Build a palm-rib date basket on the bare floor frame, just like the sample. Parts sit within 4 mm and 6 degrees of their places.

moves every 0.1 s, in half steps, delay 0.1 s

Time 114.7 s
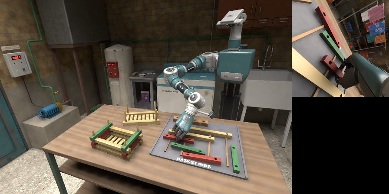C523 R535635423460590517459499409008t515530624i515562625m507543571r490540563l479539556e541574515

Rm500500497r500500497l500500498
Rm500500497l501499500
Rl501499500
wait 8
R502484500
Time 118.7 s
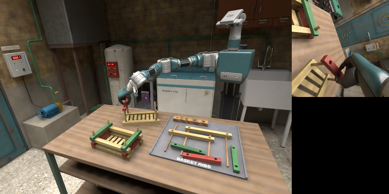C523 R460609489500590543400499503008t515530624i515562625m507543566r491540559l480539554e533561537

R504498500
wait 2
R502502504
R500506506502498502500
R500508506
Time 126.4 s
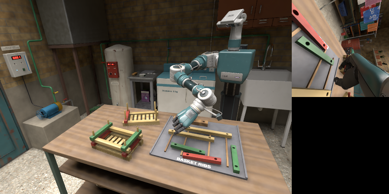C523 R536621413457584532441500420016t515525625i515568625m506543574r490540566l479539560e551567497

R569506408487474483500e543510454
R565510409489476483500
R561514415491478485500
R548524433495484490500
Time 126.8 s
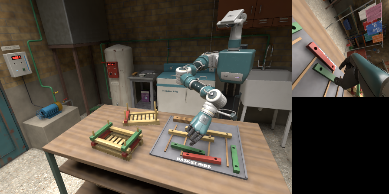C523 R550623394463591518455499410016t515525625i515568625m506543574r490540566l479539560e561570487

R533528454496490494500
R515522479
R506508494
R500500502
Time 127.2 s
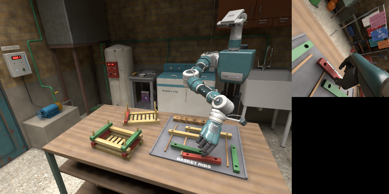C523 R555628385465593514461499408016t515525625i515568625m506543574r490540566l479539560e567572483

hold
hold
hold
hold
R500516502
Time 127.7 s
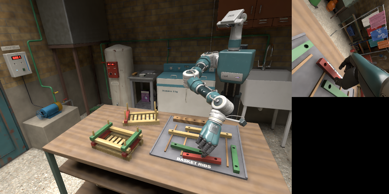C523 R555628386465593514461499408016t515525625i515568625m506543574r490540566l479539560e567572483

R496534504
R494540504
R496530504
R500514502
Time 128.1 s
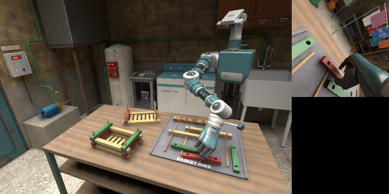C523 R553634386465593514461499408016t515525625i515568625m506543574r490540566l479539560e567576483

hold
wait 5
Rt500506500i500495500
hold
Rt500506500i500494500
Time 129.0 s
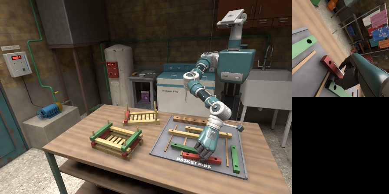C523 R553635386465593514461499408012t515527625i515566626m506543574r490540566l479539560e567576484

Rt500505500i501494500
Rt500503499i500497499
Rt501507498i501493498m500500498r500500498l500500498
Rt501511496i502490496m500500497r500500497l501500497
Rm500500497
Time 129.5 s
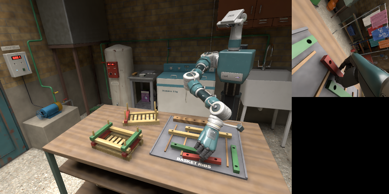C523 R553635386465593514461499408008t515530625i515563626m506543574r490540565l479539559e567576484

Rt501511497i502489497m500500497r500500497l501501497
Rm500500497r500500497
Rm500500497r500500497l500500498
Ri501490497m500500497r500500497l500500498
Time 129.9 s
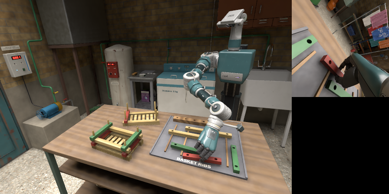C523 R554635386465593514461499408008t515531624i516563625m506543569r490540561l479540555e567576484

hold
Rm500500497r500501498l501499500
Rm500500498l501499500
hold
Rl501499500
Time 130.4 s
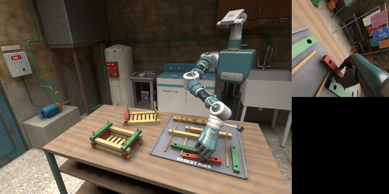C523 R553635386465593514461499408008t515531624i516563625m506543566r491541559l480538554e567576484

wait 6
R502482502
R502464506
R493450522500506500500e475470513
R482450545500514500500
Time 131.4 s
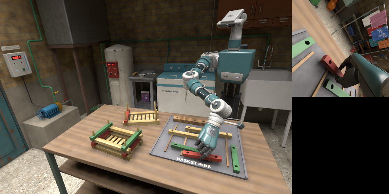C523 R553630387466593514460499408008t515531624i516563625m506543566r491541559l480538554e565573485

R468452572500522502500
R463460592500528502500
R458466602500532502500
R456472604500536502500e447486561
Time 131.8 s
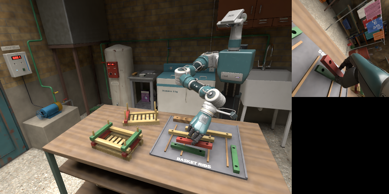C523 R546621404467593519445498417008t515531624i516563625m506543566r491541559l480538554e553569496

R456474604502538502500e455486556
R456476606502540502500e459488556
R458478604504542502500e465492554
R456478604504542502500e467490556
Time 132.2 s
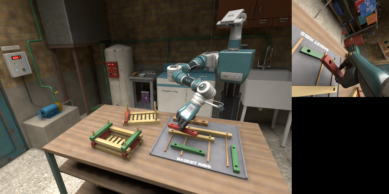C523 R537617425472592527425497434008t515531624i516563625m506543566r491541559l480538554e544567508

R456476602502542502500
R456476602502542502500
R456478604504542502500
R456478604504540502500
